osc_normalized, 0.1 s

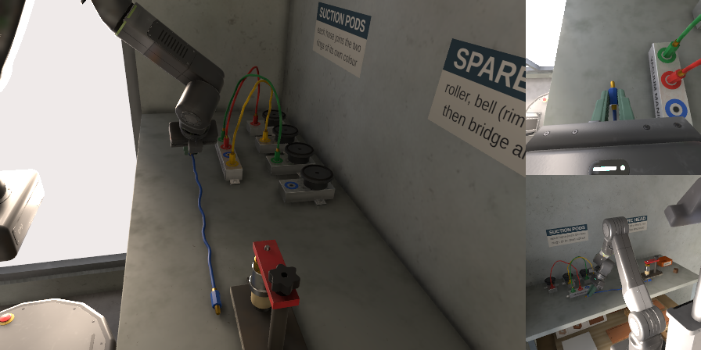R 552 88 47, -4 64 -77, 100 6 0, 14. Base. Camera 497 -794 483, 24 83 -50, 97 -25 6

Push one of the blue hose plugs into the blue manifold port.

[0.002, -0.003, 0.008, -0.085, -0.013, 0.065, 0.99, 0.000, 0.000, 0.000]
